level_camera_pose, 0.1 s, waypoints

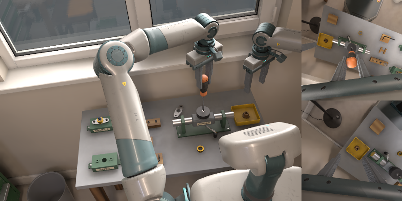R 333 968 907, 0 100 0, -82 0 -57, 78. L 108 854 833, 0 100 0, -85 0 -53, 31. Base. Camera 1151, -9 74 66, 99 11 0
R583742477500600500418500443078 L527714458500600500415500447031 B500500500

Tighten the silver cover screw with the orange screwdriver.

R583742477500600500417500444078 L528714458500600500402500522022
